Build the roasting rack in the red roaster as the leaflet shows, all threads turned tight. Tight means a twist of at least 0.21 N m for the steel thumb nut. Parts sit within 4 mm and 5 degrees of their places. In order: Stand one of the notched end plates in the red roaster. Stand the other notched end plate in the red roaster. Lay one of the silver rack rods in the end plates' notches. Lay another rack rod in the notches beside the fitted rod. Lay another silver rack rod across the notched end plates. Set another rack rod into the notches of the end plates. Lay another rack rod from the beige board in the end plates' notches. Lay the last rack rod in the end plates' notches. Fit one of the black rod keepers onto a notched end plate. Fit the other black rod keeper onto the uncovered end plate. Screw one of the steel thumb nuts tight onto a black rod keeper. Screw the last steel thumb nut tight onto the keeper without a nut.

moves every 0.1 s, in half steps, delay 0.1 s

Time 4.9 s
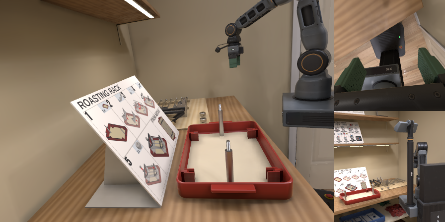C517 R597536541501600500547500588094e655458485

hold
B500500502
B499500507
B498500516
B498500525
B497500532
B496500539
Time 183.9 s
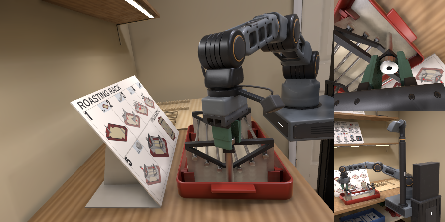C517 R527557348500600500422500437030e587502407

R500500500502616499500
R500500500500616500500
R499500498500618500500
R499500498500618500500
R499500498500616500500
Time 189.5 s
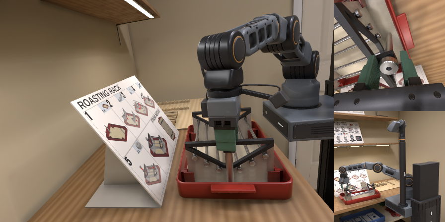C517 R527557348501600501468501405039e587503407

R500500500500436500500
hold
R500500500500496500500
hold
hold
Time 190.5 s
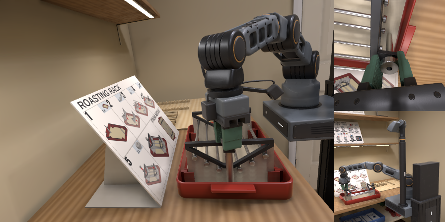C517 R527557348501600501516500401029e587502407

hold
R500500500500508500500
R500500500500548500500
R500500500500590500500
R500500500500612500500
R500500500500616500500
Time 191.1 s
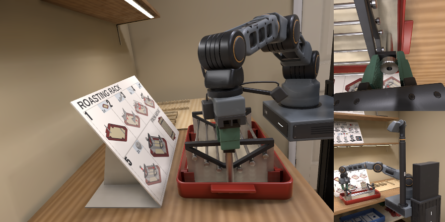C517 R527557348501600500484500401029e587502407

R500500500500616500500
R500500500500616500500
R498500501502616499500
R498500501502616499500
R500500500500616500500
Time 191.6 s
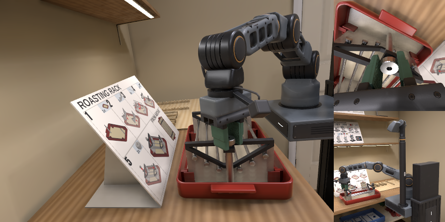C517 R527557348500600500407500464029e588502407

R500500500500616500500
R500500500500616500500
R500500500500618500500
R498500501499618498500
R498500501499616498500
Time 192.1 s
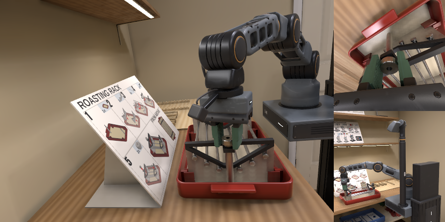C517 R527557348500600500422500563029e588502407

R498500501500616500500
R498500501500616500500
R500500500499616498500
R500500500499616498500
R498500501499618498500
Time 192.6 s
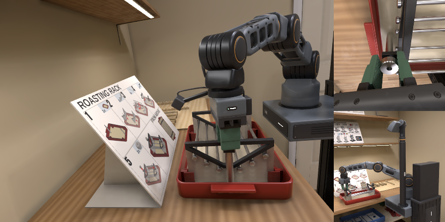C517 R527557348500600500515500599029e588502407

R498500501500618500500
R498500501500616500500
R498500501500616500500
R498500501500616500500
R498500501500616500500
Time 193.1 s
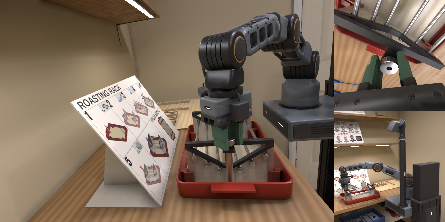C517 R527557348500600500593500536029e588502407

R498500501500616500500
R498500501500610500500
R500500500500572500500
hold
hold
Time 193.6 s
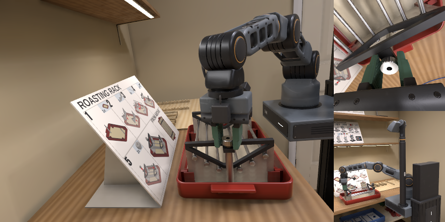C517 R527557348500600500585500447029e588502407

hold
R498500501500500500510
hold
hold
hold
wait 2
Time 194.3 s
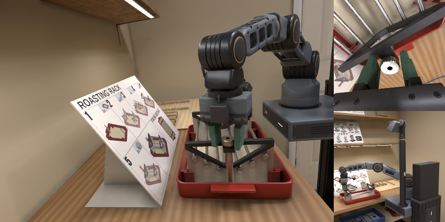C517 R527557348500600500584500446039e588502407

R500500500499474498500
R500500500500430500500
R500500500500398500500
R502498499500386500500
R501500502500384500500
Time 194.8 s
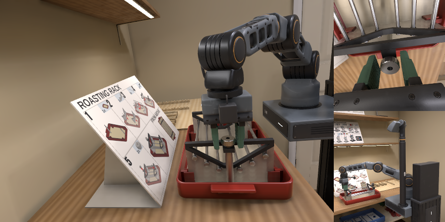C517 R527557348500600500600500495039e587502407

R501500502500384500500
R500500500500384500500
R500500500500384500500
R500500500500382500500
R500498500500382500500
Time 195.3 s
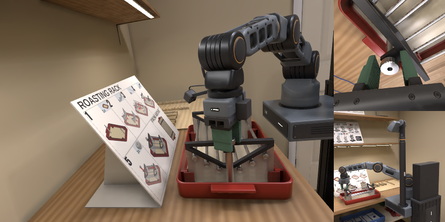C517 R527558348500600501554499584039e587502407

R500500500500384500500
R500500500500384500500
R501500502500384500500
R500500500500384500500
R500500500500384500500
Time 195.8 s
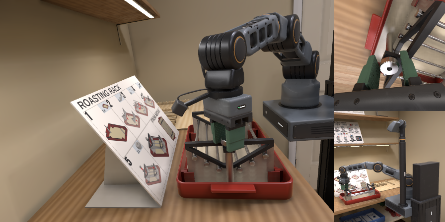C517 R527557348500600500454500589039e588502407

R500500500500384500500
R501500502500384500500
R500500500500384500500
R500500500500384500500
R500500500500384500500
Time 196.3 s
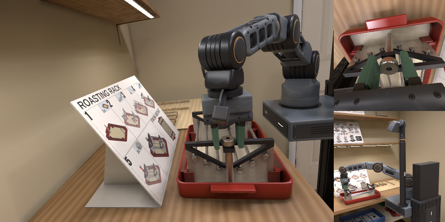C517 R527558348500600500400500505039e587502407

R500498500500384500500
R500498500500384500500
R500500500500384500500
R501500502500384500500
R500500500500384500500
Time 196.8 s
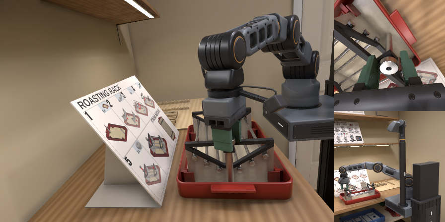C517 R527557348500600501445501416039e587502407

R500500500498384501500
R500500500498408501500
R499498503500452500500
hold
R500500500
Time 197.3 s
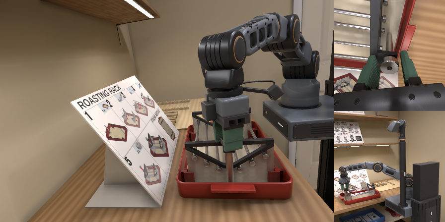C517 R527557348500600500516500401039e587502407

hold
R500500500500500500462
hold
hold
hold
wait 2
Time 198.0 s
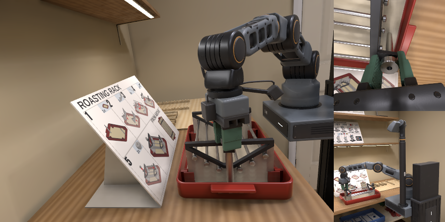C517 R527557348500600501516500401030e587502407

hold
hold
R500500500500526500500
R500500500500570500500
R500500500500604500500
R500500500500614500500
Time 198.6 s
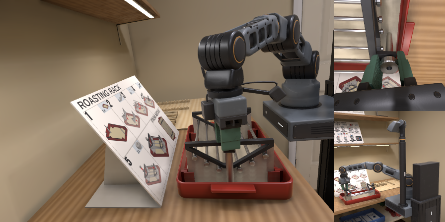C517 R527557348500600500494500400029e587502407

R500500500500616500500
R500500500500616500500
R500500500500616500500
R499500498500616500500
R499500498500616500500
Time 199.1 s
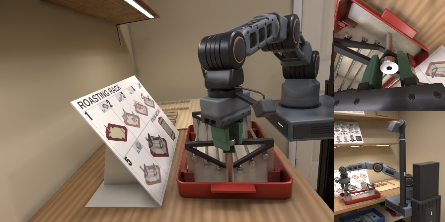C517 R527557348500600500411500455029e588502407

R499500498500616500500
R499500498500618500500
R499500498499618498500
R497500499499616498500
R497500499499616498500
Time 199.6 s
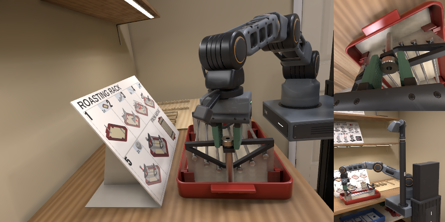C517 R527558348500600500416500555029e588502407

R497500499500616500500
R497500499500616500500
R497500499500616500500
R497500499500618500500
R497500499500618500500
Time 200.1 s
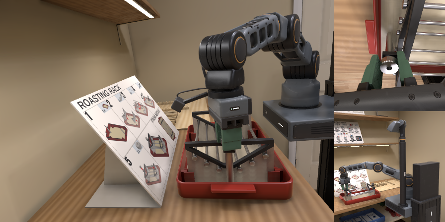C517 R527558348500600500505500600029e588502407

R498500501500616500500
R498500501500616500500
R498500501500616500500
R498500501500616500500
R498500501500616500500
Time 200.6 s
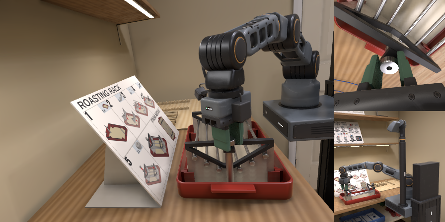C517 R527558348500600500589500545029e588502407

R498500501500618500500
R499500503500618500500
R499500503500592500500
R499500503499546498500
hold
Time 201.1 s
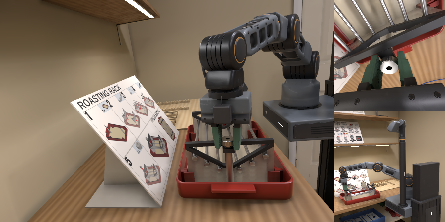C517 R527558348500600500587500450029e588502407

hold
R501500502500500500510
R501500502500500500509
hold
hold
